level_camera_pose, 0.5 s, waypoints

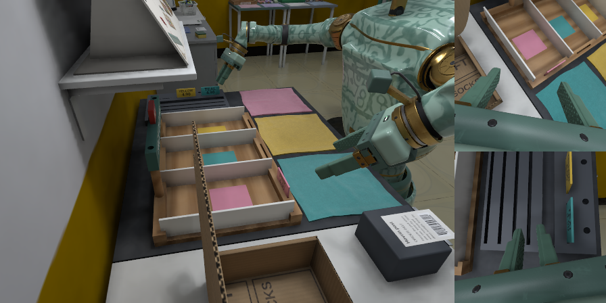R -32 411 1103, -53 82 -22, -39 0 92, 19. L 181 288 398, -58 71 40, 57 -1 82, 83. Base. Camera 522, -1 57 82, 100 1 0
R492603526447582478461500592019 L545572349442571540557499582083 B500500500

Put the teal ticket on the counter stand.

R484609540444582490482500598019
